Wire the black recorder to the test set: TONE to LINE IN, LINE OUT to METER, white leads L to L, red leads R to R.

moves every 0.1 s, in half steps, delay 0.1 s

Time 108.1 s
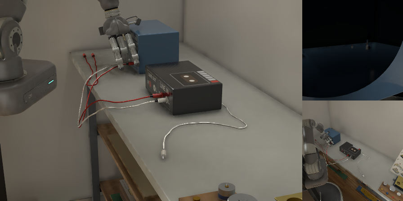C520 R470632717523596484521479405006t500484658i530595676m500513660r470594676e413513656

Rt500497500m500503500
R502500499t500496499m500503499
R500500500
R496500500t500498500
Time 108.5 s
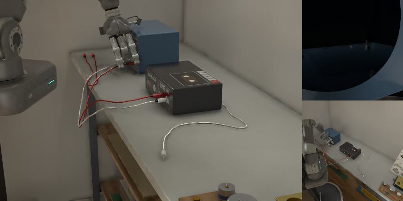C520 R471632717522596484521479405011t500480657i530595676m500515659r470594676e413513656

R493500499501500497500t500500501i500513493m500502500r500514493
R489502497i500520489m500502501r500520489
R488502495500498496500t500505500i500528482m500497501r500528482
R491500496t500506500
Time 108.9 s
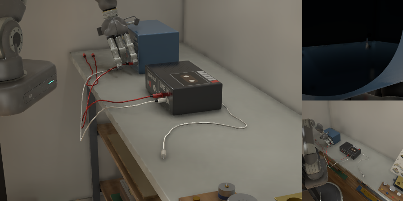C520 R469632717525596484521479405012t500481658i530614666m500517660r470614666e411512655

R494500497501498497500m500495500
R498500496t500504500m500495500
Rt500504500m500495500
Rm500495500
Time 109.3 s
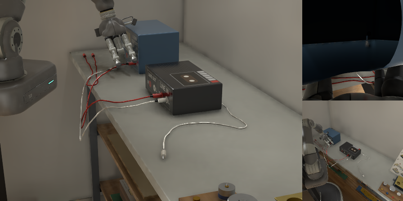C520 R468632716526595485522479405001t500486658i530622659m500510660r470624657e410511655

R500500500t500504500m500496500
Rt500500499m500499499
Rt500502498i500501499m500495497r500499501
Rt500502499i500498502m500496498r500496503
Rt500502499i500496503r500494505
Ri500496503r500495504
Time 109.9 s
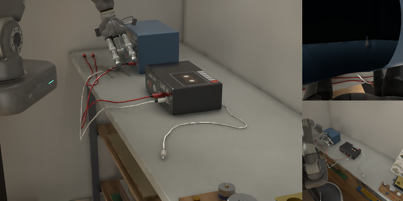C520 R468632716526595485522479405000t500488658i530620662m500508660r470620661e410511655

Rr500493505
Ri500501499
Rr500494504
Rr500496503
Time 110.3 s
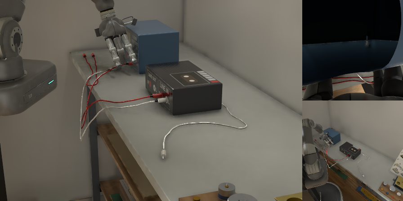C520 R468632716526595485522479405000t500488658i530613667m500508660r470614665e410511655

Rt500501499m500498498
hold
Ri500503497m500498499r500499501
R500498500
R499496498
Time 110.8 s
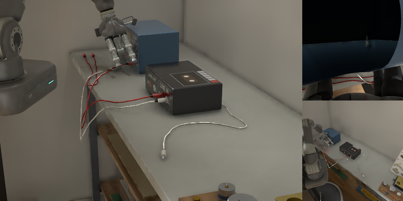C520 R468632716526595485522479405000t500488657i530612668m500508660r470611668e410511655

R494490497503498501500
R486484491505496502500
R476480483509490504500t500498500i500509493m500502500r500503497
R467480476514484509500t500493500i500508494m500508500r500509493
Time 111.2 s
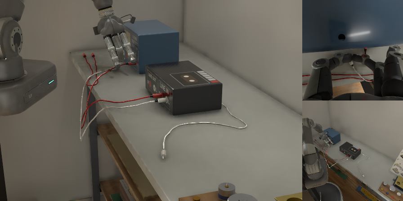C520 R464629714524597492528485405000t500487658i530613667m500509660r470612667e409506650

R466486475516482510500t500489501i500507495m500512500r500513490
R470492477514482509500t500491500i500511490m500511500
R479496486507488505500i500508493m500506500r500506495
R489498492504496503500
